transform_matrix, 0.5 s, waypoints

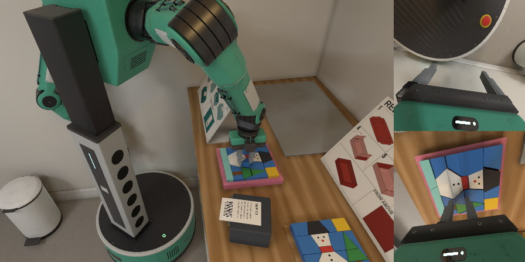R 42 -574 927, 0 0 -100, 62 -79 0, 28. L 84 241 467, -1 0 -100, -64 77 0, 110. Base. Camera -573 -806 1593, 63 44 -63, 54 -84 -5
right matrix: 0.785 0.619 -0.001 0.042 0.619 -0.785 -0.002 -0.574 -0.002 0.001 -1.000 0.927; gripper: 0.028
left matrix: -0.765 -0.644 -0.008 0.084 -0.644 0.765 -0.003 0.241 0.008 0.003 -1.000 0.467; gripper: 0.110
base: 0.000 0.000 0.000

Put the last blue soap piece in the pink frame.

right matrix: 0.785 0.619 -0.001 0.041 0.619 -0.785 -0.002 -0.575 -0.002 0.001 -1.000 0.908; gripper: 0.022
left matrix: -0.765 -0.644 -0.009 0.085 -0.644 0.765 -0.003 0.241 0.009 0.003 -1.000 0.467
